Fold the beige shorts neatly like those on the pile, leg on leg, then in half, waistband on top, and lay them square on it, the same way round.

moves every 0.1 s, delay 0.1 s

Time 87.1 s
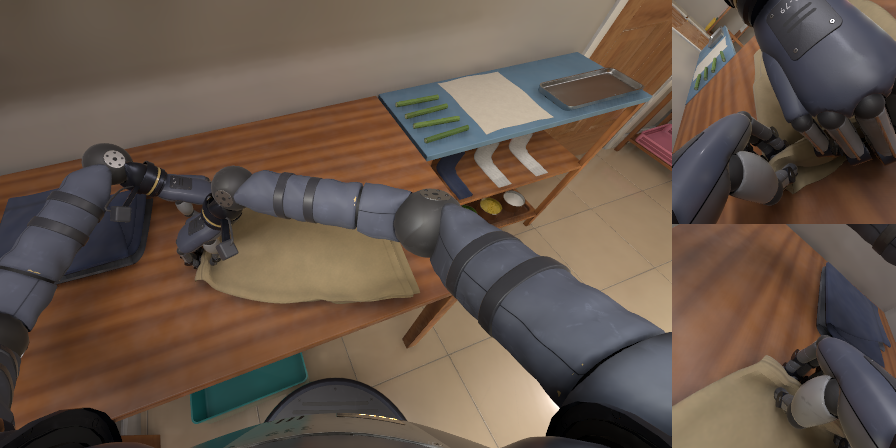C556 R435641324501600500402501482004t515545620i520565625m504564625r487562622l472562609e533585309 L429641351505600501403506476003t519457621i521438626m504440624r487443622l472442609e387600272

Rl500499500 Lt501474486
hold
Rt504523488
Lr500501499
Rr500497499 Li502523491
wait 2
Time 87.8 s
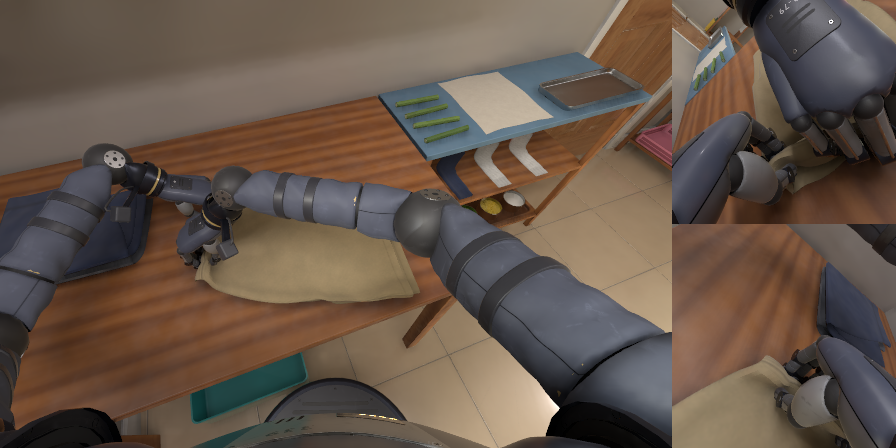C556 R435641324501600500402501482004t515545620i519565625m504564625r487561623l472561610e533585309 L429641351505600501403506477002t519457621i519438625m504440624r487444622l473443609e387600272

Lm500510496r500502500l500501500
hold
L499504500
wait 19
R503501502 L500500501
R505496502 L502495501
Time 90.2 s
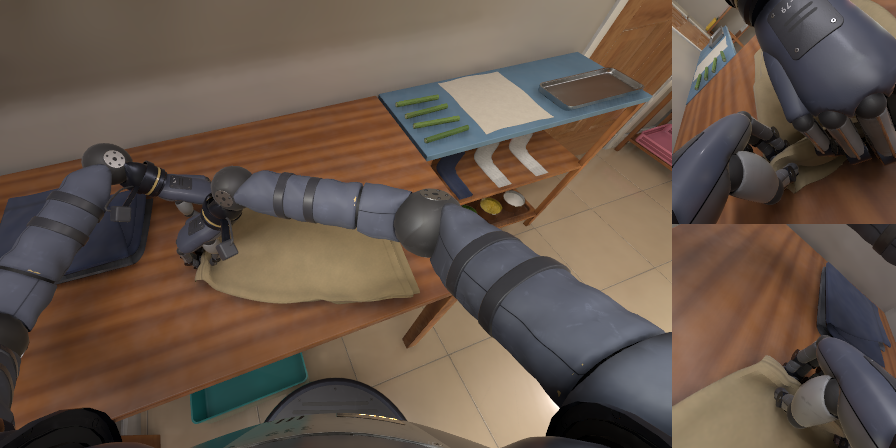C556 R435641324501600500402501482004t515545620i519565625m504564625r487561623l472561609e533585309 L429641351505600501403506476002t521457621i522439626m504441625r487445622l473444609e387600272

R505491502500500500500 L504491502500499501500
R506487502i501478492l500499500 L505487502
R507485501499500501500t504523487 L507484502500500501500t499473486i497523491
R507483501m501489496 L507484502
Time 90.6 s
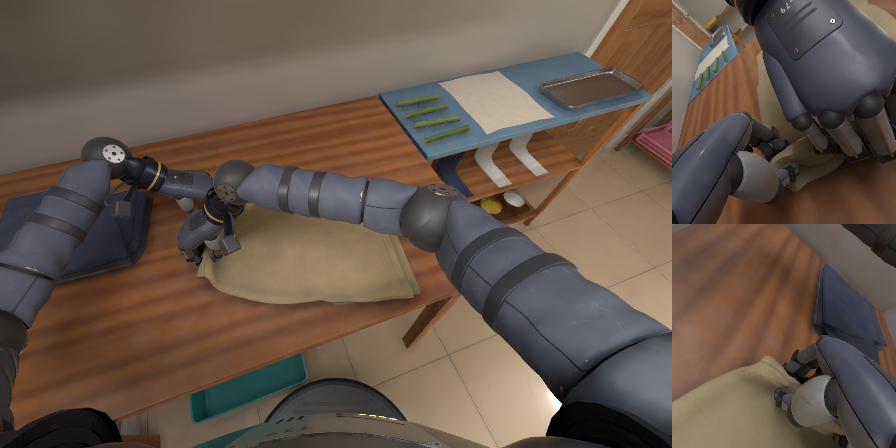C556 R438637324501600500402501482004t516545620i521564625m504564625r487560622l472561609e537583310 L431636352504600501403505476002t521457621i523438626m504442624r487446622l473444609e387598273

R508483502500500501500r501497499 L508484502499500501500
R508483502500500501500t503524487e512487508 L509483503i498525490m501510496r500501500l500501500
R509482501l500499500e512480510 L510483502500500501500t500473485
R510482502499500501500e512484508 L510483502500500502500t499472485r500502500
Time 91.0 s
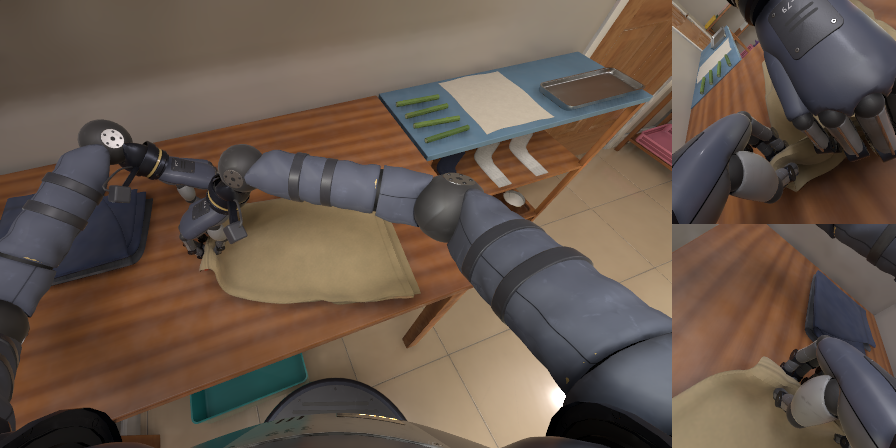C556 R441630325500600500402500482004t516545621i522564625m504564625r488560622l472561610e541580313 L434630352503600500403503476002t521457622i523438626m504442625r487446622l473444609e387597276

R510482502 L510483502l500501500
R511483502500500501500 L511483503t497471484m500510496l500501500
R511484502500500501500 L511485503500500501500
R510485502500500501500 L511486503l500501500
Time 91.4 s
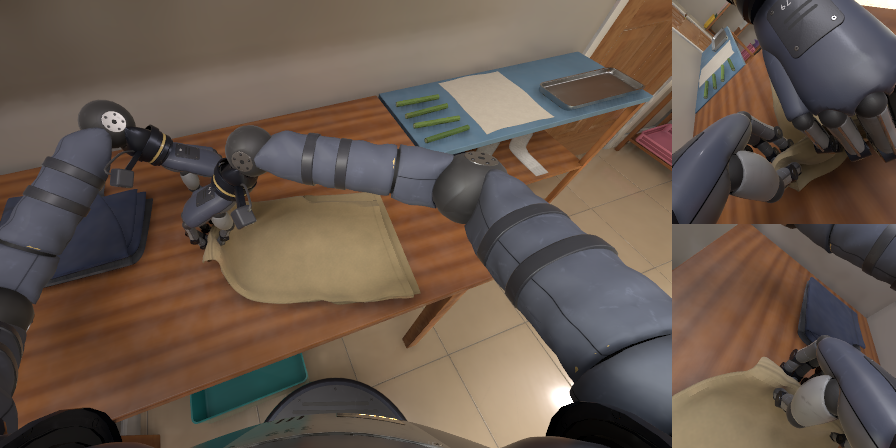C556 R445623326498600499402498482004t516545621i522564625m504564625r488559622l472560610e546575315 L438622353501600500403501476001t524458622i528439626m504443625r487448622l473446609e389595279

R510487502500500501500 L510487502t496470484r500501500
R509488502499500501500 L509488502499500501500
R508490501 L508490502
R507492501 L507492502
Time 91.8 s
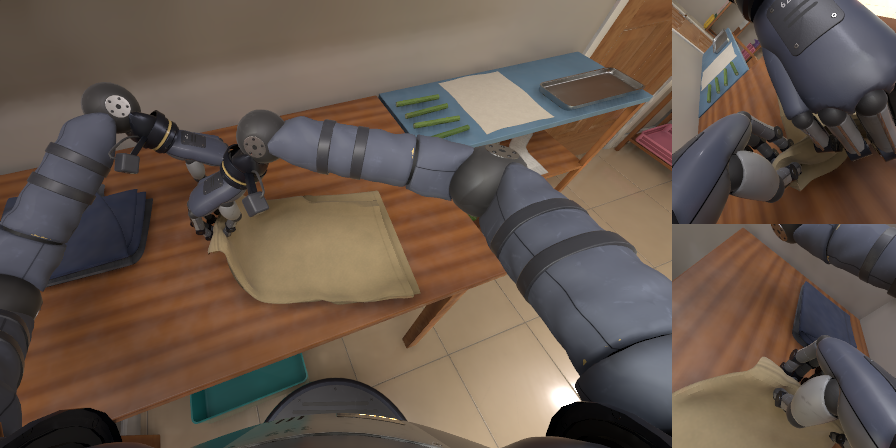C556 R449617327497600499402497483004t516545621i522564625m504564625r488559622l472560610e551573316 L443617354500600500403500476001t524458622i528439626m503444625r487449622l473447609e390594283

R504495501 L504495500
hold
Rm500489495 L500500500
hold
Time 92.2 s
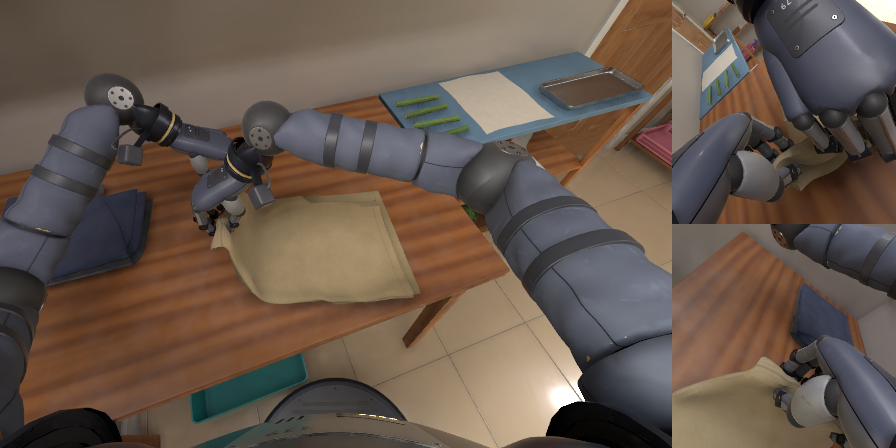C556 R451614327497600498402496482004t516545621i522564625m504564625r488559622l472560610e553572317 L445614355500600500403499475001t524457622i528439626m503444625r487449622l473447609e391593285

hold
R501500499500500501500
hold
hold
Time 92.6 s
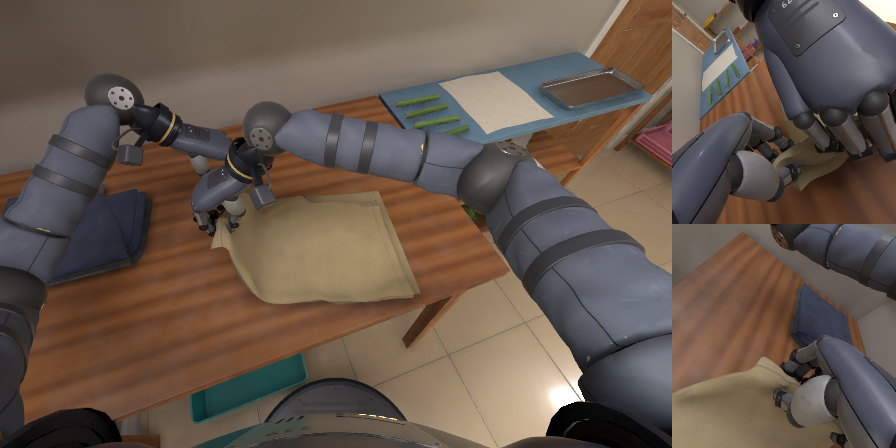C556 R451614327496600498402496482004t516545621i522564625m504564625r488559622l472560610e553572317 L445614355500600500403500475001t524457622i528439626m503444625r487449622l473447609e391593285

hold
hold
hold
R500499500
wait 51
R508492501 L508492501500500501500
R515485502501500500500 L516484502
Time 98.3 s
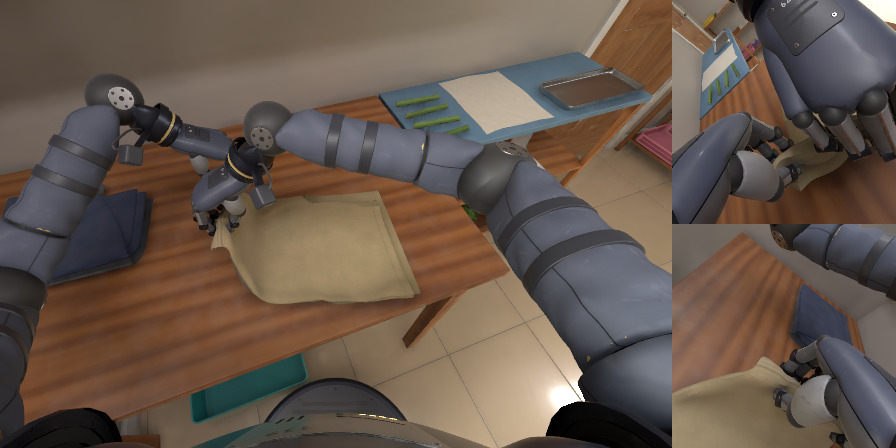C556 R453613327496600498402496482004t516545621i522564625m504564625r488559622l472560610e555572317 L446613355499600499403499475001t524457622i528439626m503444625r487449622l473447609e392593286

R519482503501500501500 L520482503500500502500
R519484503 L519483503500500502500
R518486503 L518485503
R517487503500500500500 L518488503500500501500
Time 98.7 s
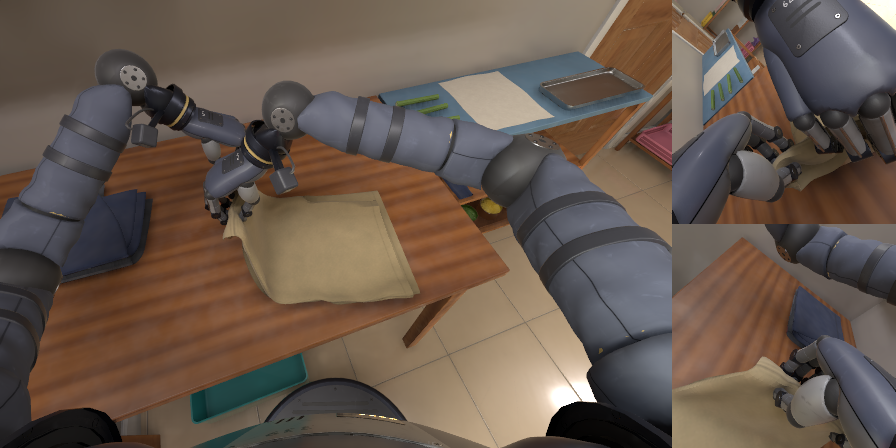C556 R459607329495600499402495482004t516545621i522564625m504564625r488559622l472560610e560570317 L453606356497600500403497475001t524457622i528439626m503444625r487449622l473447609e395591291

R517489503500500501500e517493500 L518490504500500502500
R518491503 L519491504500500502500
R519493503500500502500 L519493504499500502500
R518494504499500502500 L518493504
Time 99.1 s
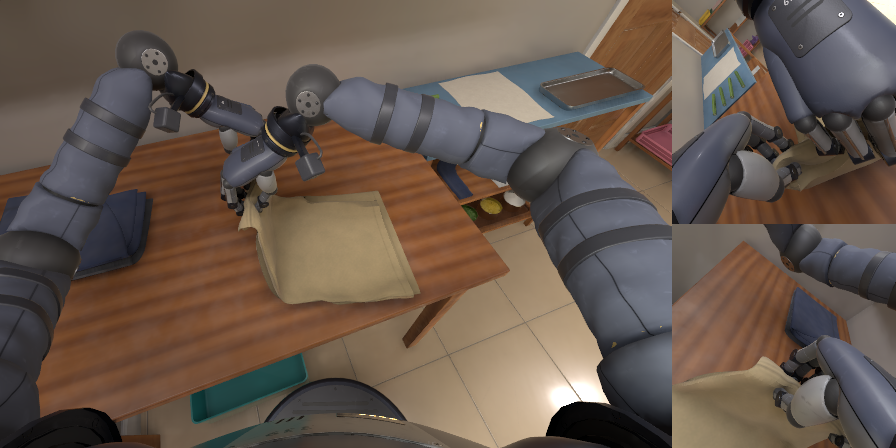C556 R467602330494600500402494483004t516545621i522564625m504564625r488559622l472560610e568567317 L461602358494600499403494475001t524458622i528439626m503444625r487449622l473447609e400589296

R518495504499500502500 L518494504500500501500
R518495504499500502500 L518495504500500502500
R518495504500500502500 L518495504500501502500
R518496504500500502500 L518496504499500502500
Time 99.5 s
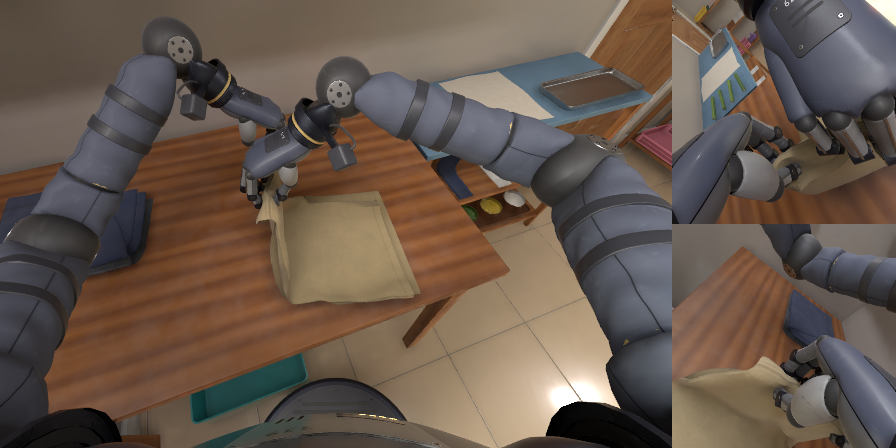C556 R476600332490599499402490483004t516545621i522564625m504564625r488559622l472560610e578568315 L470600360492600499403491476001t524458622i528439626m503444625r487449622l473447609e408586302

R519497504499500502500 L518497504499500502500
R519499504499500502500 L519498504500500502500
R519500504500500502500 L519500504500500502500
R519501504500500502500 L519501504500500502500i492524490
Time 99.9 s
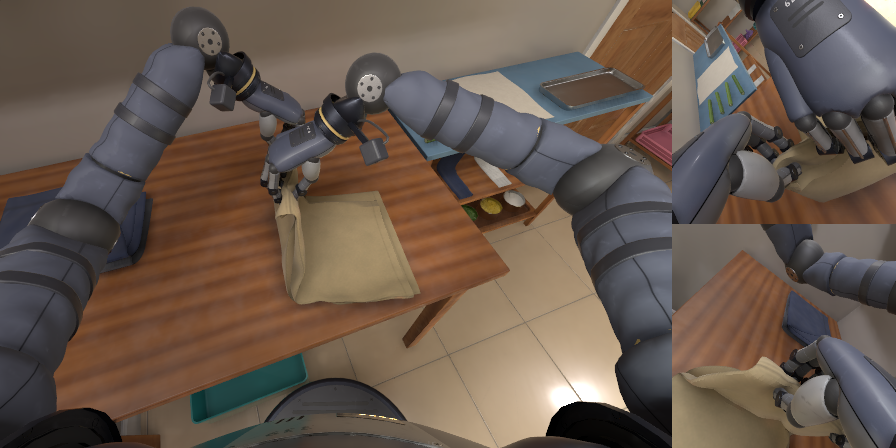C556 R484599334486599498402486483004t516545621i522564625m504564625r488559622l472560610e585570312 L478599361488599497404488475001t524458622i528439626m503444625r487449622l473447609e415584307

R519503504499500502500e516502493 L519503504
R519504503499499502500 L520503505500500502500i495526490m501509496
R520505503500499502500i498479492 L519504505500500502500i503527489l500501500
R520506503500500503500 L519505505499500502500
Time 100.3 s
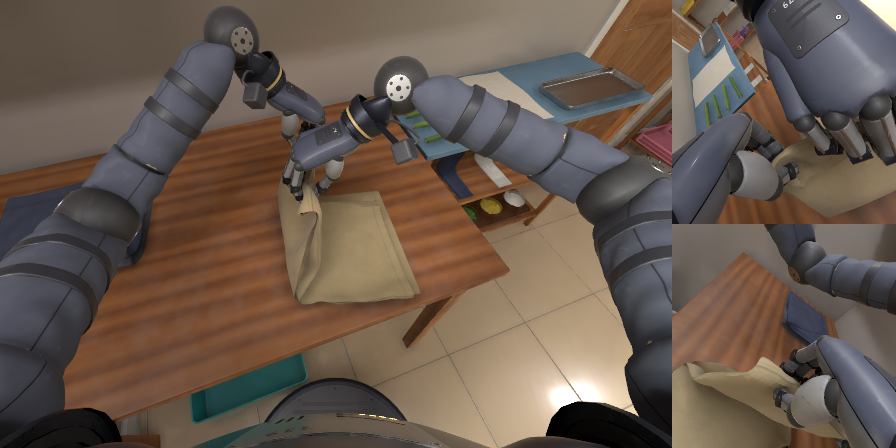C556 R492601335484599497403483482004t516545621i522564625m504564625r488559622l472560610e591571309 L486600363486599497404485476000t522455622i516438627m503446624r487449622l473447609e420583309

R519506503499500503500 L519506505499500502500t498471484r500501500
R519506504499500502500 L520507505500500502500m501508496
R519507505500500502500 L519507504500499502500
R519508504500500502500 L518507504500499502500i497527489m501508496l500501500
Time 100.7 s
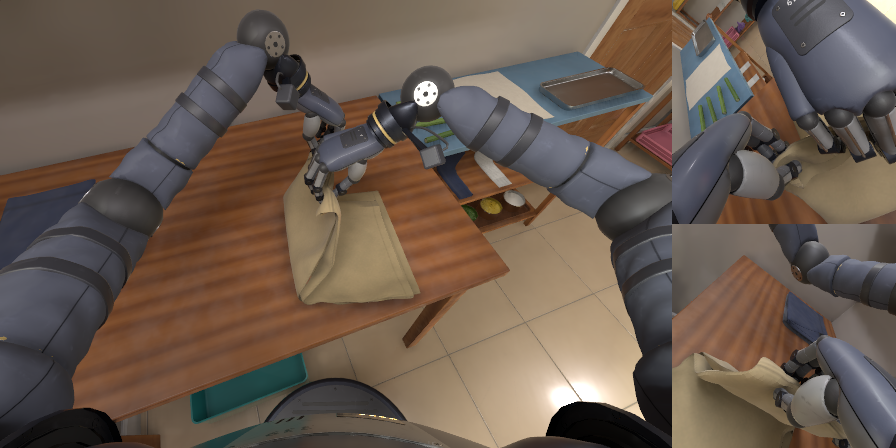C556 R500603337480598497404479483004t516545621i521564625m504563625r488559622l472560610e597574305 L494603365483598496405482476000t525456622i522439627m504446624r487450622l472448609e428582312

R519510504499500502500 L519509504500500502500
R519510504499500503500 L519511504500500502500
R518512504500500503500 L518512504500500502500r500501500
R518513504500500502500 L518513504500500502500t496470483m501508496
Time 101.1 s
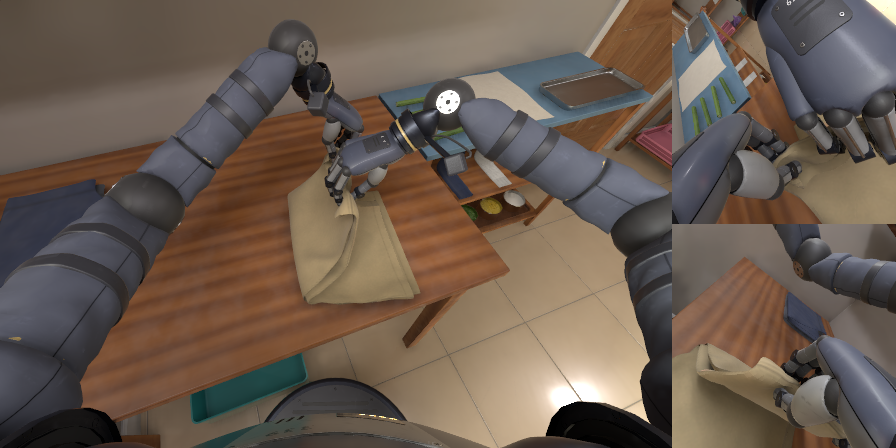C556 R509609339475597496405475483004t516545621i521564625m504563625r488559622l472560610e604579298 L503608367479598495405478476000t525456622i522439627m504446624r487450622l472448609e437581313

R518514504499500502500e510504490 L518514504499500502500
R518515504499500502500e510504490 L517514504499500502500
R516515503500500503500e508506490 L517515504500500503500
R516515503500500503500 L516516504
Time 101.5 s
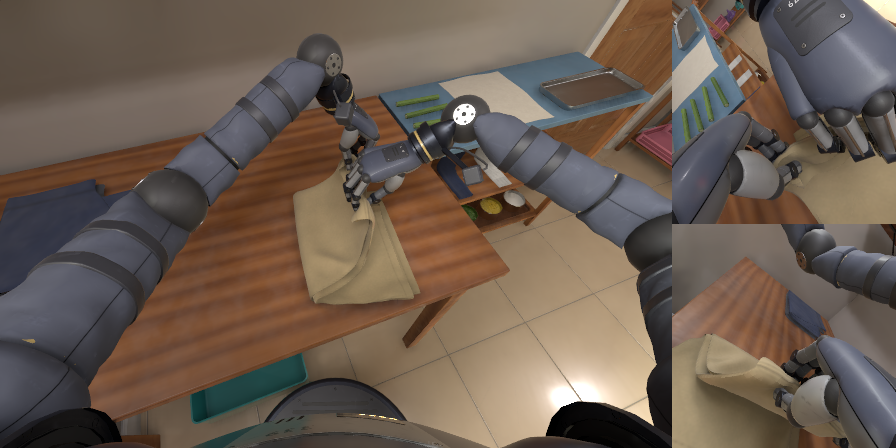C556 R517615341472596495406471483004t516545621i521564625m504563625r488559622l472560610e608581294 L511615369475597494406474476000t525456622i522439627m505446624r487451622l472449609e446580314

R515516503500500502500 L516515503500500502500e515494501
R515517503499500502500 L515516503e514492503
R515517503 L514517504500500501500e515492503
R514518503500500502500 L514518503500500502500e516491502
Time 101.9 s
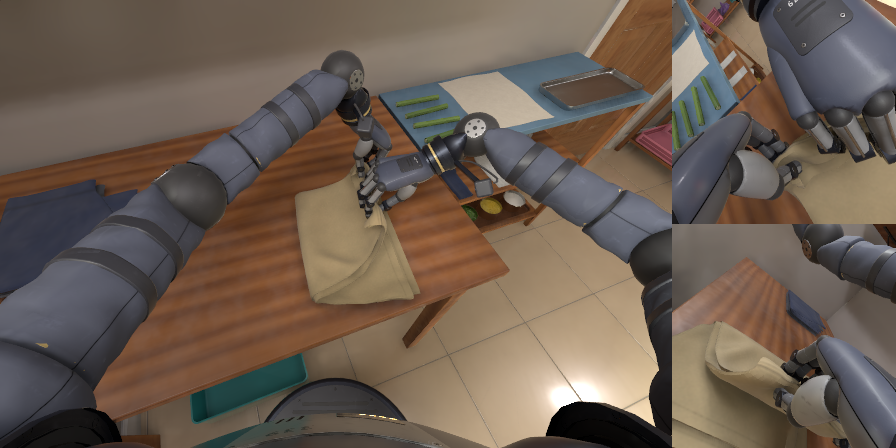C556 R524623342469595495407468483004t516545621i521564625m504563625r488559622l472560610e609584291 L518622370473596494407472476000t525456622i522439627m505446624r487451622l472449609e453577315

R512516503500500502500 L513516503500500502500e517491501
R511515502500500502500 L511514503500500501500e516493500
R508513501 L508513502e513496500
R506511501 L505511501e510497500
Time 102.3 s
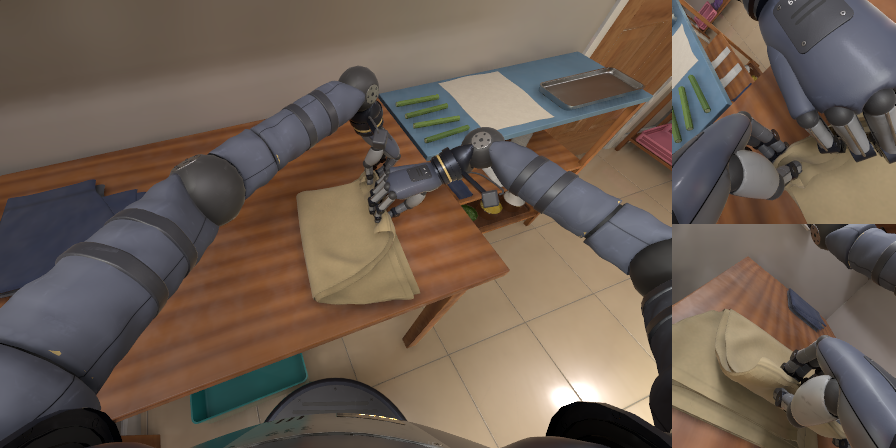C556 R528630343466594495408465483003t516545621i521564625m504563625r488559622l472560610e610587288 L523629371470595493408470477000t525456622i522439627m505446624r487451622l472449609e460574314

R504509501 L503509501e508498500
R502508500 L503507500500499500500e507499501
R501505500 L502504500e504500501
L501501500500500500500e502499502
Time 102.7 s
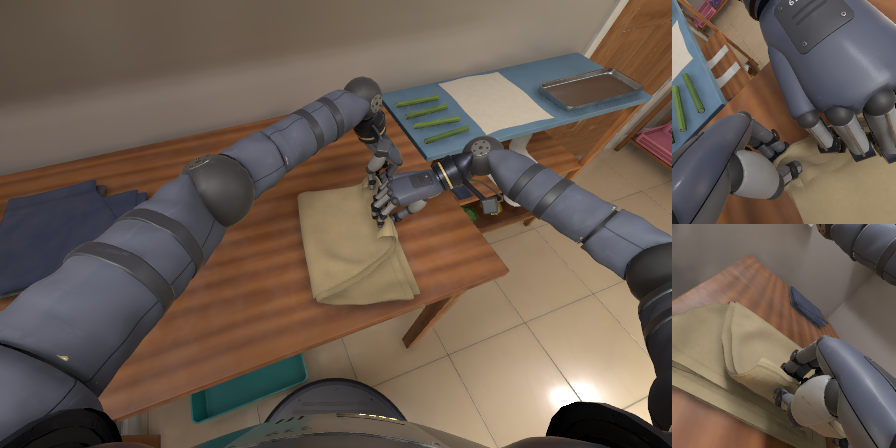C556 R530633344466594494408466483003t516545621i521564625m504563625r488559622l472560610e609588288 L524633371470595493408469476000t525456622i522439627m505446624r487451622l472449609e462574314

hold
hold
Rm501489496
Rt502516492i499483494m501491497r500499500 Lt494478489i498521491m500505497r500497500l500498500
Rt500501500i500491498m500495499r500501500l500503500 Lt491495498i499510496m499499500r500493500l499494500
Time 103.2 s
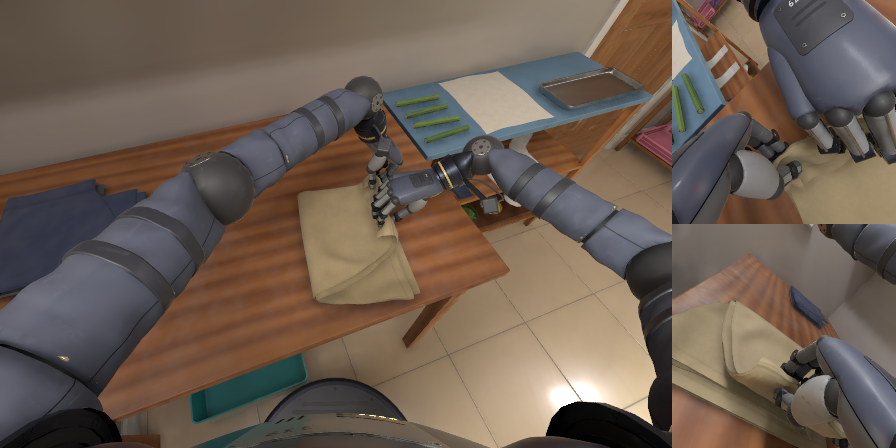C556 R530633344466594495408466483003t516545621i521564625m504563625r488559622l472560610e609588288 L524632371470595493408469477000t525456622i522439627m505447624r487451622l472449609e462573314

Rt499489504i500497500m500498500r500503500l500504500 Lt490508502i500503498m499495501r501492500l500492500
Rt499487504r500503499 Lt490510502i501502498m499494501r500492500l499493500
Rt499489502 Lt490509501i500503498m500496500r500495500l501495500
Rt500493501 Lt493505500i500502499
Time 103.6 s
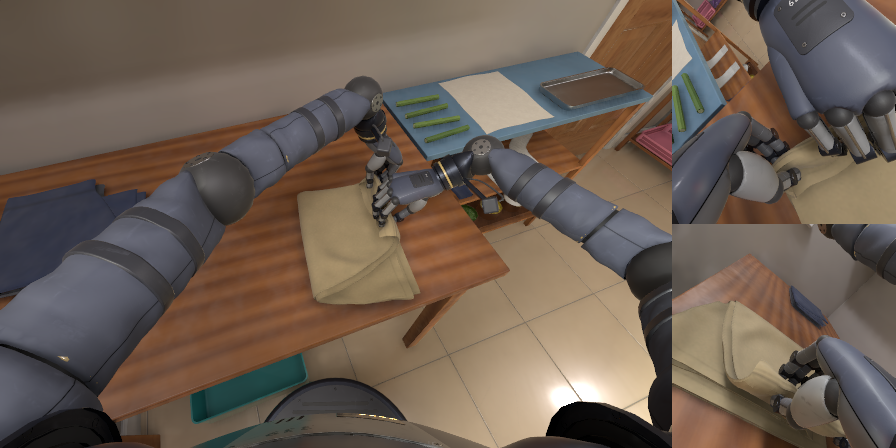C556 R530633344466594495408466483012t515535624i521562626m504562626r488561622l472563610e609588288 L524632372470595493408469476009t518464624i521440626m504441626r488443622l472441609e462573314

hold
Rt500499500i500501500m500501500l500501500 Lr500499500l500498500
Rt500502500 Lt499500500i499500500
Rt500500499i500504500m500503500r500503500l500504500 Lt500503500i500496500m500497500r500496500l500496500
Ri500503500 Lt501503500
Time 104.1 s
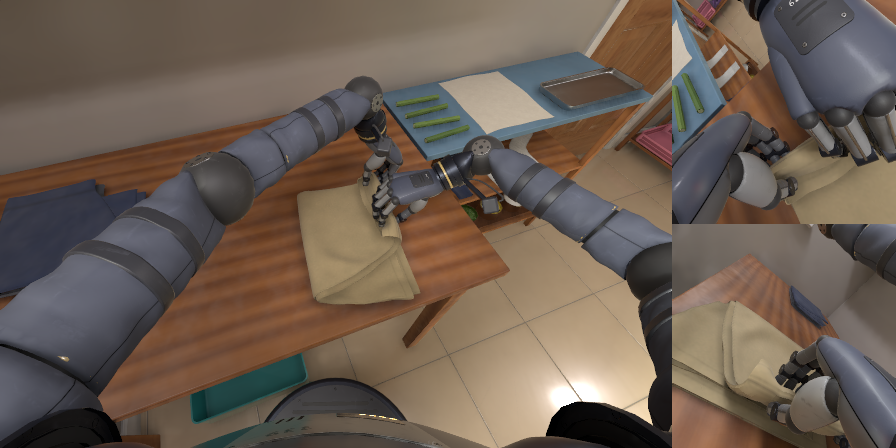C556 R530633344466594495408466483019t515529625i521562626m504563626r488562621l472565610e609588288 L524632371470595493408469476015t512470625i521440625m504439625r487439622l473437609e462573314

Li500496500
Lt502499500
Rt500498500i500503500m500503500r500503500l500503500 Lt502501500i500497500m500497500r500497500l500496500
Rt500498500
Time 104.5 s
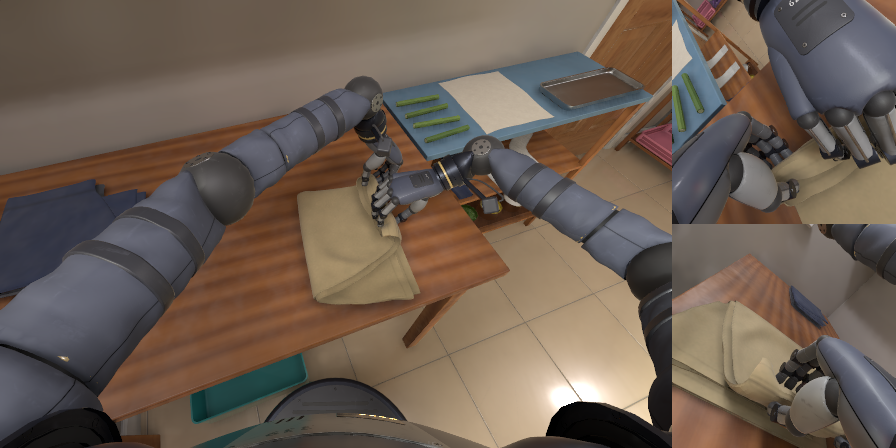C556 R530633344466594495408466483022t515528624i521565626m504565626r488565621l472568610e609588288 L524632371470595493408469476021t513472625i521436625m504436625r487436622l473434609e462573314

Lt501501500
hold
Rt500497500i500503500m500503500r500503500l500503500 Lt500503500i500497500m500497500r500496500l500497500
hold
